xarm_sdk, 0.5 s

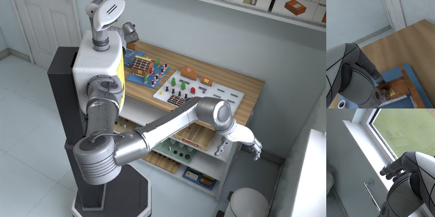R 543 -442 496, 0 0 -100, 100 0 0, 104, tips 9 -10 133, 25 112 135, 7 113 135, -11 113 131. L 11 944 66, 2 20 -98, 91 -40 -6, 0, tips 16 -37 134, 18 -58 136, 7 -48 68, -11 -47 60. Base. Camera 251 -1039 1265, 5 72 -69, 100 -3 4
right.set_servo_cartesian([543.2, -442.3, 495.9, -179.9, 0.0, 90.0])
right.set_gripper_position(850)
right.move_thumb(8.8, -9.9, 133.1)
right.move_index(24.9, 112.3, 134.9)
right.move_middle(6.5, 112.7, 135.3)
right.move_ring(-11.4, 113.1, 131.3)
left.set_servo_cartesian([11.0, 943.5, 66.3, -176.4, -11.3, 65.5])
left.set_gripper_position(0)
left.move_thumb(16.4, -37.4, 134.0)
left.move_index(18.5, -58.4, 135.9)
left.move_middle(7.0, -48.4, 68.1)
left.move_ring(-11.1, -47.1, 60.2)
base.move(0.0, 0.0, 0.0)

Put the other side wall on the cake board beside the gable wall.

right.set_servo_cartesian([543.1, -442.3, 495.9, -179.9, 0.0, 90.0])
left.set_servo_cartesian([11.3, 943.5, 65.9, -176.4, -11.3, 65.5])
left.set_gripper_position(110)
left.move_thumb(14.2, -27.2, 134.0)
left.move_index(16.5, -71.5, 135.8)
left.move_middle(7.0, -45.4, 73.1)
left.move_ring(-11.1, -44.1, 67.2)
